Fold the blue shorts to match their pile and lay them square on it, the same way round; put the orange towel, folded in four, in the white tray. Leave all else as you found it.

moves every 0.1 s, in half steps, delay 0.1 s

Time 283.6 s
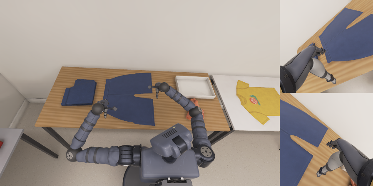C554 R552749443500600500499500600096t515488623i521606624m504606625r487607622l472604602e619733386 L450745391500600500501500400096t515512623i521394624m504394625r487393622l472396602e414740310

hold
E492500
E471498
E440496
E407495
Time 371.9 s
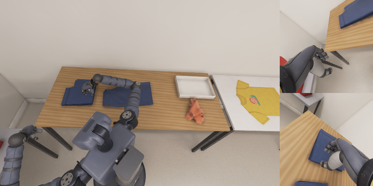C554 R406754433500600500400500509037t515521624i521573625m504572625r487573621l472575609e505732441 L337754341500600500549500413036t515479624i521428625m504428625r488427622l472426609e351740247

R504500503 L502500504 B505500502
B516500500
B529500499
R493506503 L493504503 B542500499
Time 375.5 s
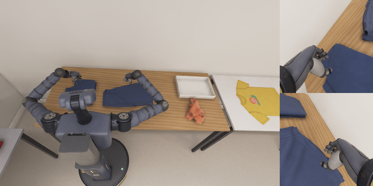C554 R490754470500600500446500584037t515521624i521573625m504572625r487573621l472575609e558732395 L375754468500600500462500408036t515479624i521428625m504428625r488427622l472426609e311739401

R498500502 B500500480
L498500498 B500500490
R496498501 L496500497
R496498499
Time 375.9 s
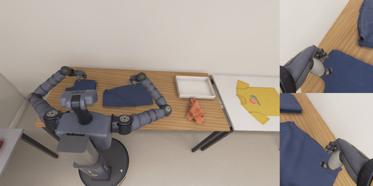C554 R501754465500600500453500588037t515521624i521573625m504572625r487573621l472575609e562732387 L386754472500600500454500411036t515479624i521428625m504428625r488427622l472426609e315739408

hold
hold
Rt500499500i500501500m500501500r500501500l500501500 L504500499t500501500i500499500m500499500r500499500l501499500
R499500504500494500500t500491500i500509500m500510500r500509500l501507500 L519500492500504500500t500509500i500491500m500491500r500491500l501492500
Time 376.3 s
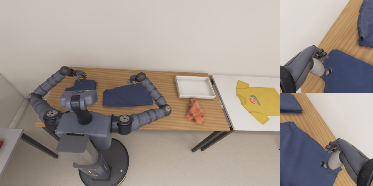C554 R500753465500600500453500588037t515521624i521573625m504572625r487573621l472575609e561732387 L385754472500600500454500411036t515479624i521428625m504428625r488427622l472426609e315739408

R499500508500488500500t500487500i500513500m500513500r500513500l500512500 L534500484500510500500t500513500i500487500m500487500r500487500l500487500
R499500510500486500500 L545500482500512500500
R501500510500486500500l500505500 L547500480500512500500
R501502508500486500500l500502500 L549500480500512500500
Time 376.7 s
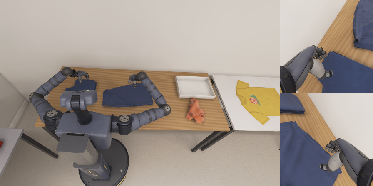C554 R500754466500600500447500585059t515510625i521584625m504584625r487584621l472586609e561732389 L391754469500600500449500414059t515490624i521416625m504416625r488415622l472413609e317740410

R499502508500486500500 L549500480500512500500
R499502510500486500500 L551502478500514500500
R498502512502484500500 L553504479500514500500
R498504512500482500500 L557504477500514500500
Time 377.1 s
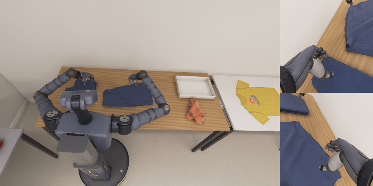C554 R500754469500600500438500579063t515508624i521585625m504585625r487586621l472588609e560733391 L402754465500600500441500419062t515492624i521415625m504415625r488414622l472412609e323741415

R498506512500482500500 L560504476500514500500
R498506512500482500500 L562504476500516500500
R498506512500482500500 L564504476500516498500
R498506512500480500500 L566506474500518498500
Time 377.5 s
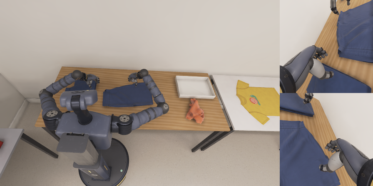C554 R499755471500600500428500570063t515508624i521585625m504585625r487586621l472588609e558734393 L415755460499600500433500426062t515492624i521415625m504415625r488414622l472412609e330743421

R496508512500478500500 L568506475500518500500
R498510514500478500500 L572506475500518500500
R496510514500478500500 L574508473500518500500
R496510514500478500500 L574510473500518500500
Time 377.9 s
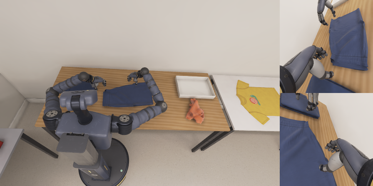C554 R499757474500600500418500557063t515508624i521585625m504585625r487586621l472588609e555736397 L430756454500600500423500436062t515492624i521415625m504415625r488414622l472412609e341744427

R496510514500478500500 L574510473500520500500
R496512514500478500500 L574508473500520498500
R496512512500476500500 L576508474500520498500
R496512512502476500500 L578512474500520500500
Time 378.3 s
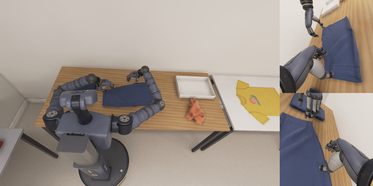C554 R498759477500600500410500543063t515508624i521585625m504585625r487586621l472588609e551737402 L447758448500600500415500448062t515492624i521415625m504415625r488414622l472412609e354745431

R496512514500478500500 L582512474500522500500e567498513
R494514515500480500500 L582514474500520500500e567494511
R492514515500480500500 L580516476500520498500
R492516513500480500500 L578518476500520498500
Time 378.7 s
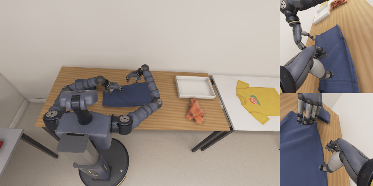C554 R497762480500600500404500527063t515508624i521585625m504585625r487586621l472588609e547738407 L464761443499600500408499461062t515492624i521415625m504415625r488414622l472412609e369745434

R492518513500480500500 L576518476500518500500
R492520513500480500500 L569520479500518500500
R491520511500482500500 L563520482500518498500e547492498
R491520509500482500500 L552522485500516498500e534480502
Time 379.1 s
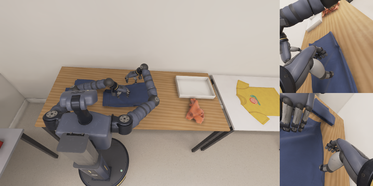C554 R496766483500600500401500512063t515508624i521585625m504585625r487586621l472588609e541739412 L481765438499600500403499475062t515492624i521415625m504415625r488414622l472412609e383745434

R491520507500484500500 L544522486500514498500e528474504
R493522505500484500500 L538522487500514498500e524476503
R494522503502486500500 L532522490500514500500e520476503
R496526501500490500500 L525526493500512500500e516478502
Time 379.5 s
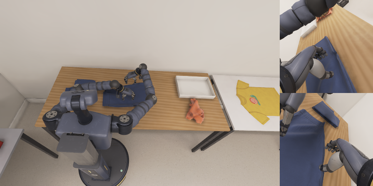C554 R494771485499600500400499499063t515508624i521585625m504585625r487586621l472588609e537739415 L491770435500600500401500487062t515492624i521415625m504415625r488414622l472412609e389740434

R496530499500494498500 L519528496500508498500e512484502
R496536499 L515538496e508490501
R498538500 L511542495e506492501
R500524500 L504528497500500500500e504494501
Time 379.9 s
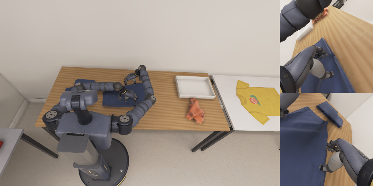C554 R493777485500600500400500494063t515508624i521585625m504585625r487586621l472588609e535742415 L496777434500600500400500493062t515492624i521415625m504415625r488414622l472412609e392737435

L500510500e502498500
Le502500500
hold
hold
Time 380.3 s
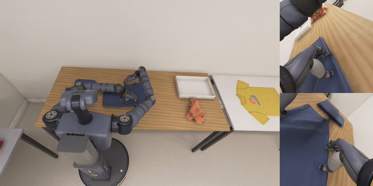C554 R493781485500600500400500494063t515508624i521585625m504585625r487586621l472588609e535743415 L496781434500600500400500493062t515492624i521415625m504415625r488414622l472412609e393736435

hold
R500504500500500502500 L500504502
R498508500 L500508502
R498512498 L500512502500500498500
R500514498 L500514502
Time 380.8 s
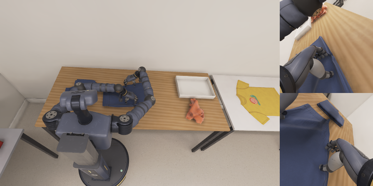C554 R493782485499600500400499494063t515508624i521585625m504585625r487586621l472588609e535744415 L497782434500600500400500493062t515492624i521415625m504415625r488414622l472412609e393737435

R502514498500500502500 L497514504
R500514500 L499514504
R500512500500500502500 L500512502500500498500
R500510498 L500510502
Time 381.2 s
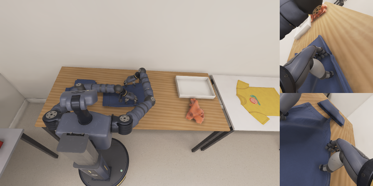C554 R493785485498600500400498494063t515507624i521585625m504585625r487586621l472588609e535745414 L496785435501600500400501493062t515492624i521415625m504415625r488414622l472412609e392739434

R500510498t500501500
hold
Rt501502500
hold
Rt501505500i500495500m500496500r500496500l500496500 Lt499494500i500505500m500504501r500504500l500504500
Rt501506500m500495500r500495500l500495500 Lm500505500r500505500l500505500
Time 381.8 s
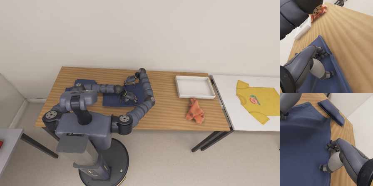C554 R493785484498600500400498494063t514507624i521585625m504585625r487586621l472588609e535745414 L496785435501600500400501493062t515492624i521415625m504415625r488414622l472412609e392739434

Ri500495500m500495500r500495500l500496500 Lt500494500i500505500m500505500r500505500
Ri500495500m500495500r500495500l500496500 Li500505500m500505500r500505500l500504500
Rt500506500i500495500m500495500r500495500l500496500 Lt500495500i500505500m500505500r500505500l500504500
Ri500495500m500495500r500495500l500496500 Li500505500m500505500r500505500l500504500
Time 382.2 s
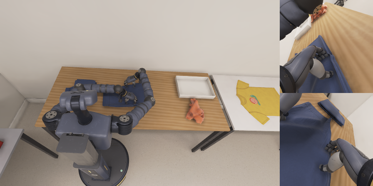C554 R493785484498600500400498494057t515508624i521581625m504580625r487580621l472582609e535745414 L496785435502600501400502493056t515490624i521419625m504419625r488420622l472418609e392739434

Rt500501500i500495500m500495500r500495500l500496500 Lt500494500i500505500m500505500r500505500l500504500
Ri500495500m500495500r500495500l500496500 Li500505500m500505500r500505500l500504500
Ri500495500m500494500r500495500l500496500 Lt500499500i500505500m500505500r500505500l500504500
Ri500495500m500494500r500495500l500496500 Li500505500m500505500r500505500l500504500
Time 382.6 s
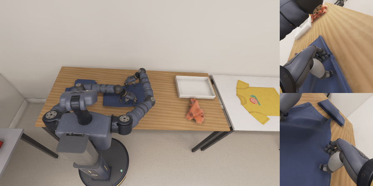C554 R493785484498600500400498494052t514508624i521576625m504575626r487574621l472577609e535745414 L496785435502600501400502493050t515489624i521424625m504425625r488426622l472424609e392739434

Ri500495500m500494500r500495500l500495500 Li500505500m500505500r500505500l500505500
Ri500495500m500494500r500495500l500495500 Li500506500m500505500r500506500l501505500
Ri500494500m500494500r500495500l500495500 Li500506500m500505500r500506500l501505500
Ri500494499m500493499r500495500l500495500 Li500506500m500506500r500506500l500505500
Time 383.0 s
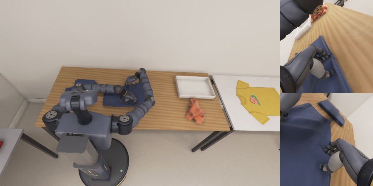C554 R493785484498600500400498494047t514508624i521571626m504569626r487567621l472571609e535745414 L497785435502600501400502493046t515489624i521429626m504429626r488433622l472429609e392739434

Ri500494499m500493499r500495500l500495500 Li500507500m500506500r500506500l500505500
Ri500494500m500494500r500495500l500494500 Li500507499m500506499r500506500l500505500
Rm500494500r500495500l501494500 Li500507499m500506499r500506500l500506500
Ri500495500m500494499r500495500l501494500 Li500507499m500506499r500506500l500506500
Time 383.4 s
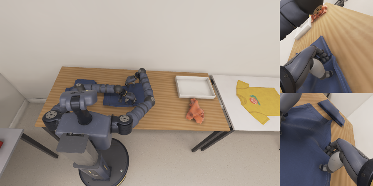C554 R493785484498600500400498494041t514508624i521565625m504562625r487562622l472566609e535745414 L497785435502600501400502493041t515490624i521434626m504434626r488440622l472435609e392739434

Ri500494499m500494499r500495500l500494500 Lm500505500r500506500l500506500
Ri500494500m500494500r500495500l500494500 Li500505500m500504500r500506500l500506500
Ri500494500m500495500r500495500l500494500 Li500505500m500505500r500506499l500506500
Ri500494500m500495500r500495500l500494500 Li500505500m500505500r500505499l500506500
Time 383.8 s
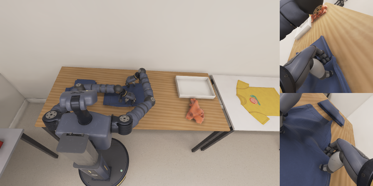C554 R493785484498600500400498494035t514508624i521561625m504556625r487555622l472558609e535745414 L497785435502600501400502493034t515489624i521440625m504440625r488447622l472442610e392739434

Ri500493499m500494499r500495500l500494500 Li500506500m500505500l501506500
Ri500493499m500494499r500495500 Li500506500m500505500
Ri499493499 Li500507499m500506499
Ri499494499 Li500507498m500506499
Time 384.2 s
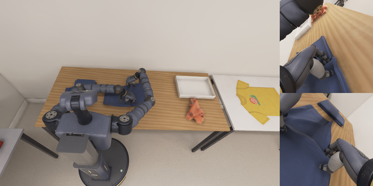C554 R492785484498600500400498494028t515508624i522554626m503549625r487549622l472550610e535745414 L497785435502600501400502493029t515489624i521446626m504445626r487452621l473450610e392739434

Rt500510500i500497499m501500500 Lm500506499
Rt501526497i499491496m501496498 Lt500489500i499501500m500501500
Rt503540492i498484493m501492496 Lt501474497i499507497m501503498
Rt505547484i498481490m501489494 Lt503460490i498515493m501507496
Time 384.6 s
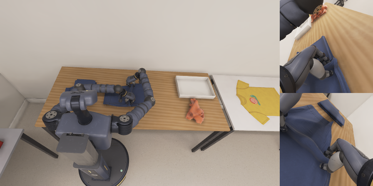C554 R493785484498600500400498494022t515511624i521548625m504547625r487547622l472549610e535745414 L497785435502600501400502493023t515489624i521452625m504451625r488453621l473451610e392739434

Lt505455483i497521489m501511494
Rt504538484 Lt505462484m501511495
Rm501491495 Lm501512495
Rt505538484i498483490 Lt505462484
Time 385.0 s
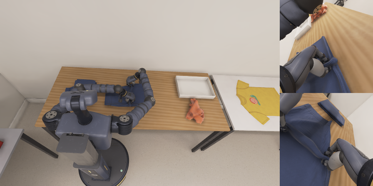C554 R493785484498600500400498494003t515526623i520543623m504545624r487547622l472549610e535745414 L496785435502600501400502493005t514473623i521454624m504453624r487453621l473451610e392739434

Lt505461483
Lt505460483
hold
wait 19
R500504502 L500504500
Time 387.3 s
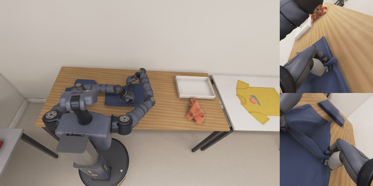C554 R493785484498600500400498494003t515528623i521545624m504546625r487547622l472549610e535745414 L496785435502600501400502493004t515472624i521453624m503453625r487453621l473451610e392739434

R500496502 L500496500
R500490502 L500490500
R500484500 L500484500
R500478498 L500478500
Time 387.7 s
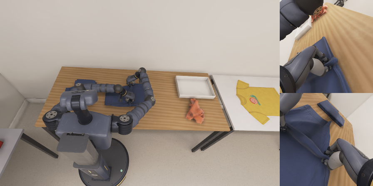C554 R493783485498600500400498494002t515529623i521546624m504546625r487547622l472549610e535745414 L496783435501600500400501493004t515472624i521453625m503453625r487452621l473451610e392739434

R500476498e506484501 L500474498
R500476500 L500474498e501476504
R500476500 L500476500e499468506
R498478500 L500478500e497468506
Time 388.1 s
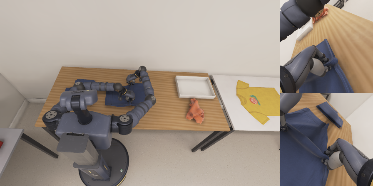C554 R493779484498600500400498494002t515529623i521546624m504546625r487547622l472549610e536742415 L496779435502600500400502493004t515472624i521453625m503453625r487452621l473451610e392735435

R498478500 L500480500e499472504
R500480500 L500482500e502480502
R500484500 L500484500
R500492500
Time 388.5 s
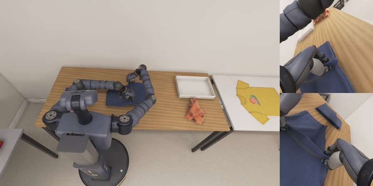C554 R493774484498600500400498494002t515529623i521546624m504546625r487547622l472549610e536740415 L496774435501600500400501493004t515472624i521453625m503453625r487452621l473451610e392729436

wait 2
Rt504536484
R500496500 L498494500
R500484500 L498484500
R498472500 L500472498
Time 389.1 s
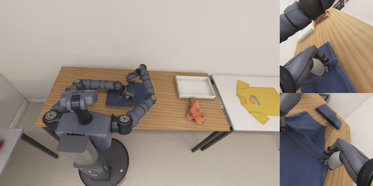C554 R493773484498600500400498494002t515529623i521546624m504546625r487547622l472549610e536740415 L496773435501600500400501493004t515472624i521453625m503453625r487452621l473451610e392729436

R498466500 L500466498e502464502
R500464500e498490502 L500464498e500452502
R500460502e497482506 L498460500e500460502
R500456502e497476508 L500458498e500466498
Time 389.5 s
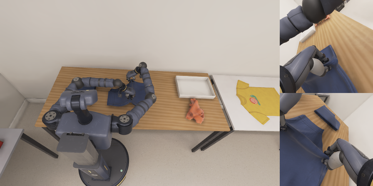C554 R493766484498600500400498494002t515529623i521546624m504546625r487547622l472549610e536737416 L496766435502600500400502493004t515472624i521453625m503453625r487452621l473451610e392722437

R500454502e497474508 L500454498e500456498
R500454502 L501454496e503452496
R500454502 L498454498e503460496
R500456502 L498456498e503468496
